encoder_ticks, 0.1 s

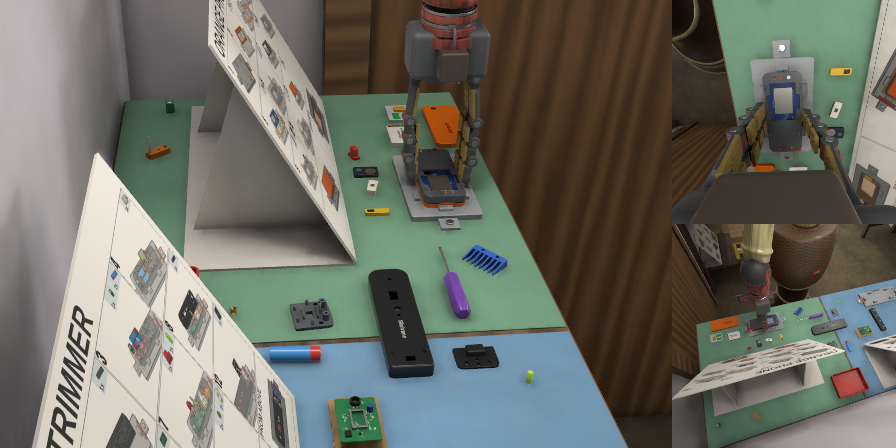R joints 50 23 32 100 0 26 -127, 355 -392 840, -1 1 -100, 97 -23 -1, 51. Torso joints 243. Base. Camera 839 571 1418, -29 -80 -53, -94 33 2
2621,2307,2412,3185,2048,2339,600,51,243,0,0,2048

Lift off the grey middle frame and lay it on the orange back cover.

2621,2305,2411,3185,2048,2342,601,42,243,0,0,2048
